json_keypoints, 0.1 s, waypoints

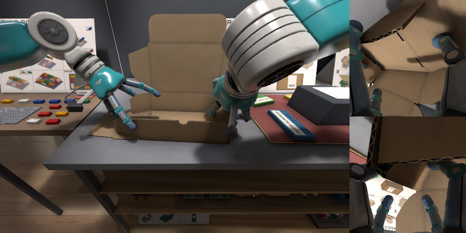R 467 -144 70, 68 -22 -70, 69 53 50, 71, tips 0 -43 123, 44 0 123, 0 42 123, -43 0 123. L 466 107 49, 2 -60 -80, -14 79 -60, 114, tips 0 53 127, 79 0 120, 0 -74 123, -74 0 122. Base. Head 0 36. Camera 163 0 241, 81 0 -58, 0 -100 0
{"right": {"points": [385.5, -117.6, 154.0, 435.4, -168.3, 47.1, 498.1, -120.0, 92.4], "thumb": [0.0, -43.0, 123.2], "index": [44.1, 0.0, 123.1], "middle": [0.0, 41.6, 123.2], "ring": [-42.9, 0.0, 123.1]}, "left": {"points": [463.7, 179.0, 144.6, 456.7, 159.9, 8.7, 475.3, 54.1, 88.4], "thumb": [0.0, 52.8, 126.7], "index": [78.7, 0.0, 120.2], "middle": [0.0, -74.3, 122.5], "ring": [-74.5, 0.0, 122.2]}, "base": [0.0, 0.0, 0.000], "head": [0.001, 0.620]}

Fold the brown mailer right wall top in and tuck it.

{"right": {"points": [387.0, -117.5, 142.9, 436.6, -168.5, 36.0, 499.7, -119.9, 81.3], "thumb": [0.0, -43.9, 123.6], "index": [42.2, 0.0, 123.0], "middle": [0.0, 42.3, 123.3], "ring": [-42.9, 0.0, 123.0]}, "left": {"points": [463.5, 183.0, 130.9, 453.4, 168.8, -8.5, 476.2, 53.4, 78.2], "thumb": [0.0, 73.8, 121.9], "index": [73.0, 0.0, 122.1], "middle": [0.0, -73.3, 123.1], "ring": [-73.1, 0.0, 122.8]}, "base": [0.2, 0.0, 0.000], "head": [0.002, 0.619]}
